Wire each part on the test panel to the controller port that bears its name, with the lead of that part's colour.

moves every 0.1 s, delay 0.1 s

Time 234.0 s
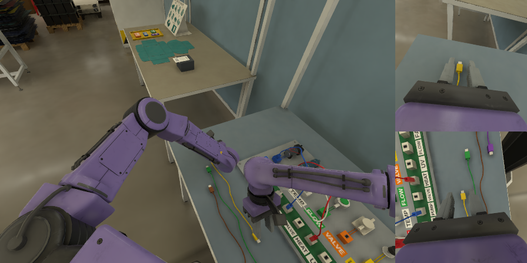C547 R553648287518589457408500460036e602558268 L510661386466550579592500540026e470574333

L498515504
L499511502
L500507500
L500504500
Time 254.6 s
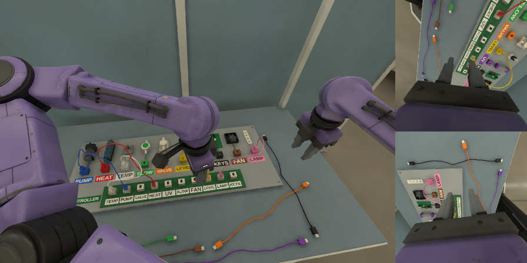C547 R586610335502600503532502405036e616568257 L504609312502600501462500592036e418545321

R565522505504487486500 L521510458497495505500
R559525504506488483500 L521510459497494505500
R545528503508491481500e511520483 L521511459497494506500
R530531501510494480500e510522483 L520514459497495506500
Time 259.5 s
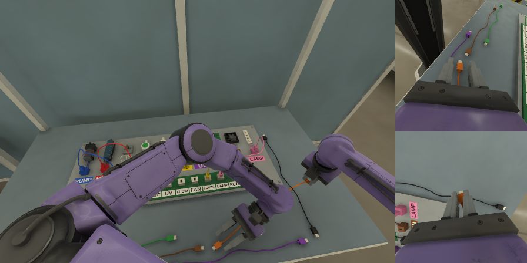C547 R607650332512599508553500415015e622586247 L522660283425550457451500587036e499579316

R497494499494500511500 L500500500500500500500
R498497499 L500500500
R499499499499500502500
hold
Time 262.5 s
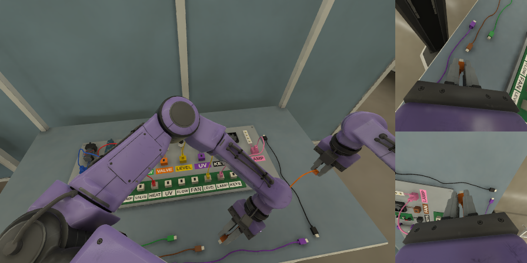C547 R606631331497600500548502412015e623578248 L524654284444575465447500585015e489564324

R502481497500514507500 L514471510505508481500
R503483497500515507500 L515472512504509481500
R503485497500515507500 L515473513503511481500
R502487497500514507500 L515474513503512482500e475488507
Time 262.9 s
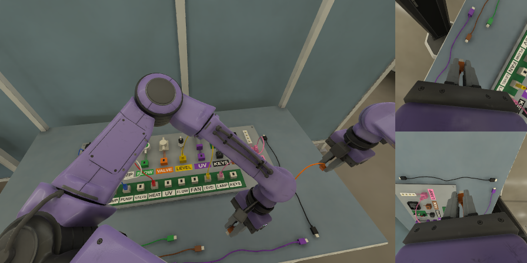C547 R607623330488599502532505405015e624574246 L528643288462589476455505589015e480553326

R502488497500514507500 L515476513502513482500
R502488497500514507500 L515477514501513483500
R502489497500514507500 L515478514500514483500
R502489496500514507500 L515478514500514484500
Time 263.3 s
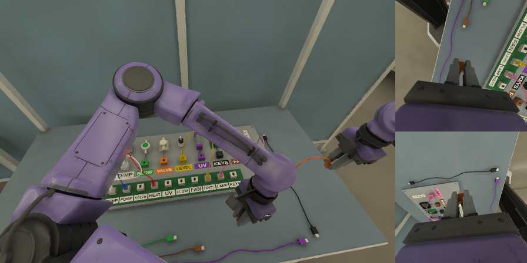C547 R608618329480598505513507401015e626572243 L534634293480597483472511595015e471550328

R502490496500514507500 L516478514500515484500
R502490496500514507500e505501490 L516479514500515484500
R503491497500514507500 L516480515500516484500
R502491497500514507500 L515481515500516484500e481512507
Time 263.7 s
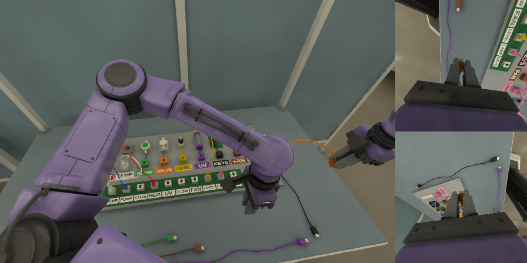C547 R609614328473596509495508400015e628571240 L540626298497599485493514599015e464550331

R502490497500514507500 L516480514500516484500e481514507
R501490497500514507500 L516480514500515484500
R502490497500515507500 L516480514500515485500
R502490497501515508500 L516481514500516485500
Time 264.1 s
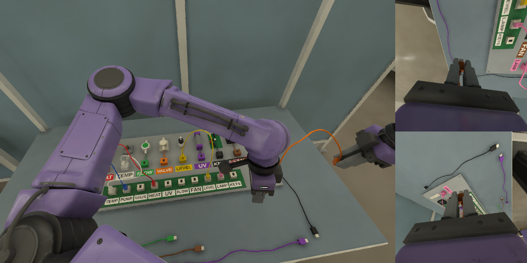C547 R610611327467593514477506403015e629571236 L545619303514598484515513598015e457554333

R502490496501514507500 L516480515499516485500
R502491496500514507500 L517480515499516484500
R502491497500513507500 L516480515499515484500e492517503
R501491497500513507500 L515481514500515485500e494518503
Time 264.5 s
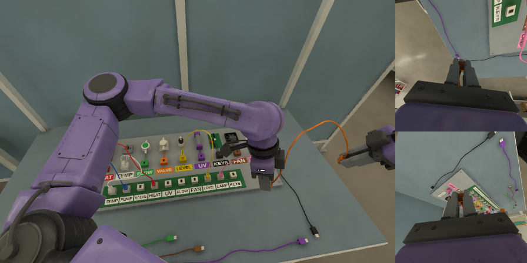C547 R610608326462590521459504409015e631570231 L551612309529594479537509593015e452559334

R501492498500511506500 L514484512500513487500
R501494498500509504500 L512487509500511489500
L507492505
R500498499500502501500 L503496503500503497500
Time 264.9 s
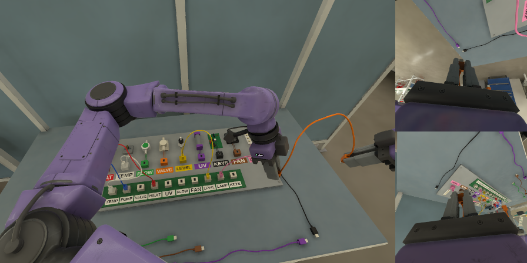C547 R611605325459587527446500416015e632570227 L556606313540588474553501585015e451565335

L500499501
hold
R500500500
hold
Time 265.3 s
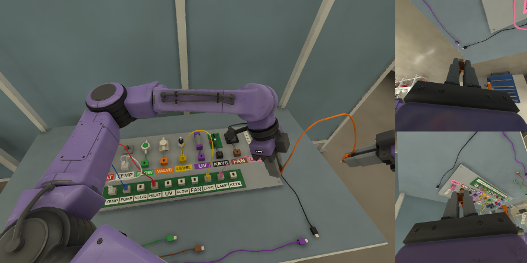C547 R611605324458587528444500417015e632570226 L557605314542587473555500583015e451565335

hold
B500500504
R500500500 B500500513
B500500524
R499500501 B500500534
B500500542
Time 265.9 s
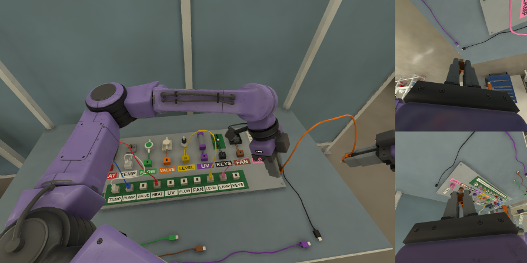C547 R611605325458587528444500417015e632570227 L557605314541587473555500583015e450565335

R498500501 B500500550
L499500500 B500500558
B500500564
R499499501 B500500570
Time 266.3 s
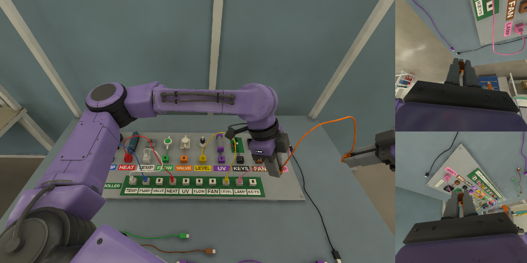C547 R611605325458587527444500417015e632570227 L557605314541587473555500583015e450565335

L498500501 B500500574
B500500578
R499500500 B500500580
B500500582
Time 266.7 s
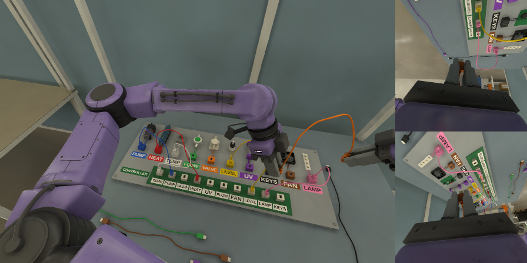C547 R611605325458587527444500417015e632570227 L557605314541587473555500583015e450565335

B500500582
L500499499500499500500 B500500582
B500500579
B500500576
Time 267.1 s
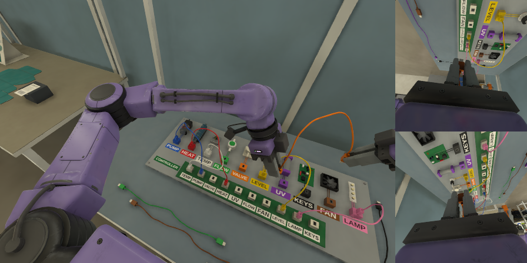C547 R611605325458587527444500417015e632570227 L557605314542587473555500584015e450565335

B500500571
B500500565
B500500558
B500500551
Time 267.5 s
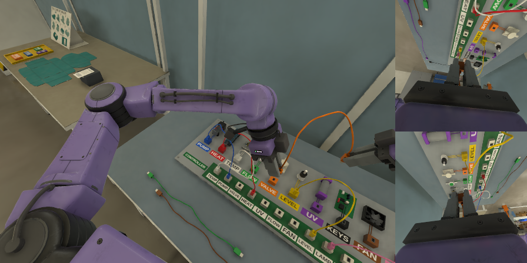C547 R611605325458587527444500417015e632570227 L557605314542587473554500584015e450565335

R501499499 B500500544
B500500535
L501500499500501500500 B500500526
R501500499 B500500516
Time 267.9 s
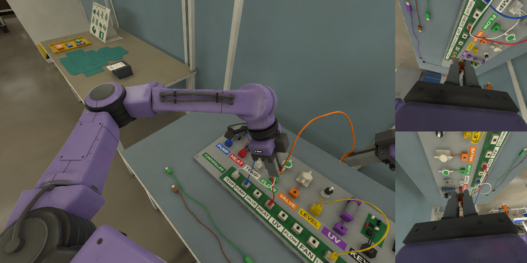C547 R611605325459587527444500417015e632570227 L557605314542587473554500584015e450565335

R501500498
hold
L501500499
hold
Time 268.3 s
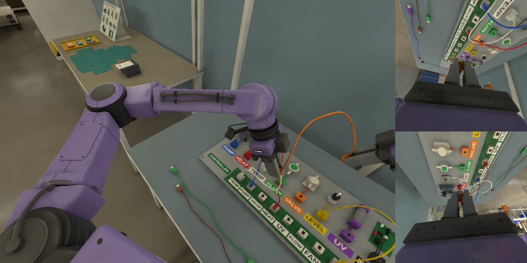C547 R611605325459587527444500417015e632570226 L557605314542587472555500583015e451565335

R500500500
hold
hold
hold
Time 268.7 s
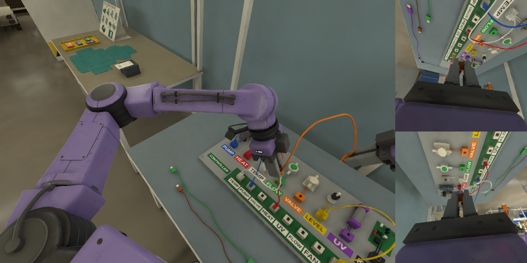C547 R611605324458587527444500417015e632570226 L557605314542587472555500583015e451565335

hold
R499517502 L499517501
R498535503 L498535502
R496553505 L498553504e496527502
R496560505e500512501 L498560506e497532500
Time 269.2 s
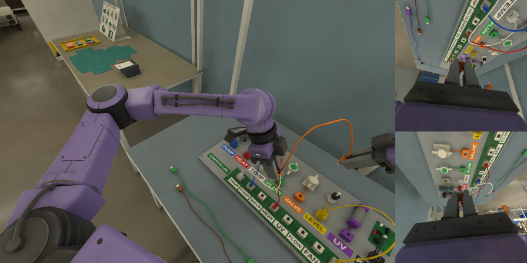C547 R611610325458587527444500417015e632572227 L557610314541587472555500583015e451567335

R493564502501503500500e499524499 L501564508500503500500e501536499
R490563498501507500500e500525493 L504563509500507500500e508535497
R485559491501513500500e501523485 L511558512500513500500e519534495
R483551487500517500500e502514480 L516551514501517499500
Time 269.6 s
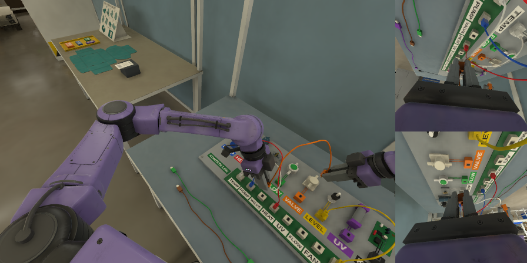C547 R608632326459587529442500419015e632579226 L557632317540587470558501581015e451580335

R483541486500518500500 L517540515501517499500
R485530487500515500500 L514531512501515499500
R490517492500509500500 L509517508501509500500
R495507496500504500500
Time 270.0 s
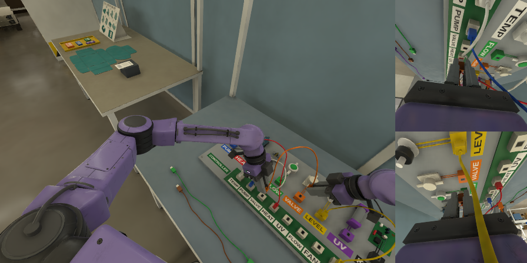C547 R602649321466587537426500432015e632583220 L562649322534586463574500568015e461589332

L501501501
L500500501500500500500
hold
L500499500
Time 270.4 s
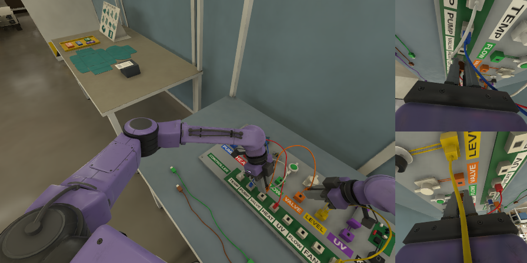C547 R601650320467587538424500435015e633583219 L563651323532587462576500565015e463590332

hold
hold
hold
hold
